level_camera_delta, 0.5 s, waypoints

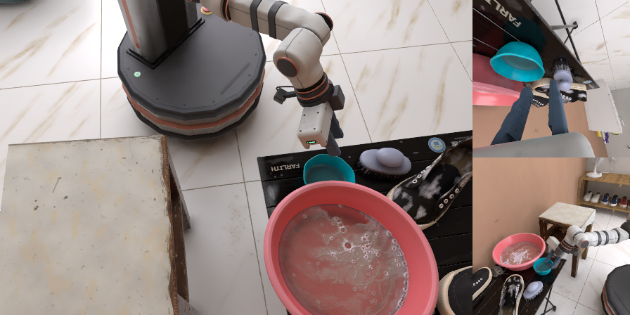R 224 654 371, 52 80 -30, 29 17 94, 36. Camera 1183, 2 90 44, 100 -3 0

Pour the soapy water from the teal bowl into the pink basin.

R505541489
